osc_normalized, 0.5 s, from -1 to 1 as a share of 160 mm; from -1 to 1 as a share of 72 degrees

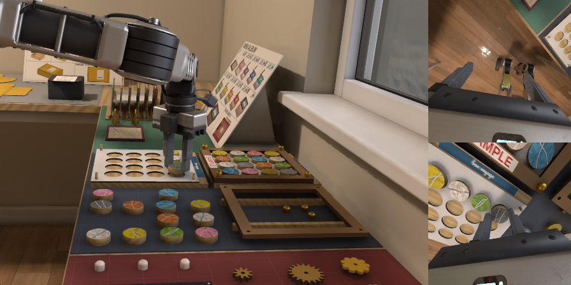R 497 -189 41, 0 0 -100, 28 -96 0, 36. L 324 240 249, 0 0 -100, 0 -100 0, 110. Base. Camera -91 -1027 384, 61 74 -27, 78 -62 7

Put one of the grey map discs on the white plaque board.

[0.001, 0.002, -0.056, 0.000, 0.003, 0.000, 0.16, 0.000, 0.000, 0.000, 0.000, 0.000, 0.000, -1.00, 0.000, 0.000, 0.000]
